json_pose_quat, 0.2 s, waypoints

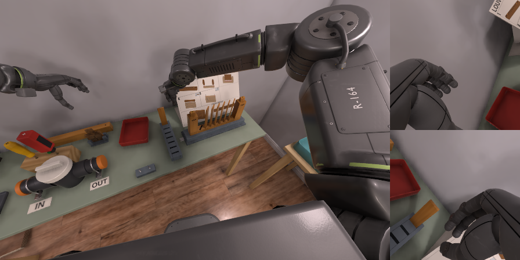R 575 7 1073, -1 0 -100, 90 44 -1, 14, tips 13 26 104, 20 53 106, 5 52 105, -9 34 55, -18 33 50. L 563 328 1141, 16 -8 -98, -89 42 -18, 66, tips 12 0 104, 18 -78 106, 3 -79 105, -11 -79 102, -23 -80 90. Base. Head -10 52. Camera 128 -11 1432, 60 -11 -79, -18 -98 0
{"right": {"position": [0.575, 0.007, 1.073], "rotation": [0.005, -0.527, -0.850, 0.005], "gripper": 0.014, "thumb": [0.013, 0.026, 0.104], "index": [0.020, 0.053, 0.106], "middle": [0.005, 0.052, 0.105], "ring": [-0.009, 0.034, 0.055], "little": [-0.018, 0.033, 0.050]}, "left": {"position": [0.563, 0.328, 1.141], "rotation": [0.046, -0.535, 0.841, -0.075], "gripper": 0.066, "thumb": [0.012, 0.000, 0.104], "index": [0.018, -0.078, 0.106], "middle": [0.003, -0.079, 0.105], "ring": [-0.011, -0.079, 0.102], "little": [-0.023, -0.080, 0.090]}, "base": [0.000, 0.000, 0.000], "head": [-0.176, 0.906]}

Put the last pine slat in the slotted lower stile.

{"right": {"position": [0.615, 0.056, 1.041], "rotation": [0.008, -0.596, -0.803, 0.011], "thumb": [0.013, 0.025, 0.104], "middle": [0.005, 0.053, 0.105], "ring": [-0.009, 0.034, 0.054], "little": [-0.017, 0.033, 0.049]}, "left": {"rotation": [0.046, -0.534, 0.841, -0.075], "thumb": [0.012, 0.001, 0.105], "middle": [0.004, -0.079, 0.105], "ring": [-0.010, -0.079, 0.102], "little": [-0.024, -0.080, 0.090]}}
